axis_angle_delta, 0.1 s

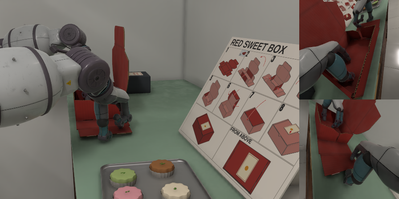R 737 -83 3, 10 11 -99, 65 75 15, 26, tips 23 26 133, 25 90 136, 9 54 93. L 711 222 23, 0 0 -100, -69 72 0, 51, tips 21 -22 153, 30 -93 155, 6 -94 154. Base. Camera 616 -917 318, 25 94 -25, 97 -25 0

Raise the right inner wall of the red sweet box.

right position: 0.2 0.7 -0.2; rotation: 0.14 0.95 -0.27 0.1; gripper: 2.6; thumb: 0.0 -0.1 0.0; middle: 0.0 0.0 0.0
left position: -0.1 0.1 -1.5; rotation: 0.68 0.53 0.50 0.7; gripper: 5.9; thumb: 0.2 0.4 0.1; index: -0.1 -0.8 0.1; middle: 0.0 0.0 0.0
base: 0.0 0.0 0.0
